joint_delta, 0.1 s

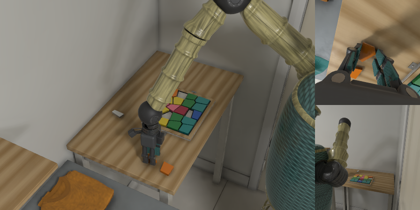R joints 135 -16 33 107 -26 -31 44, 603 156 25, 0 -1 -100, 23 -97 1, 41. Torso joints 636. Base. Camera 28 978 1173, 41 -63 -66, -84 -55 -1

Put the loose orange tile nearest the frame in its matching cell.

R504502502501501497499499 B500500500
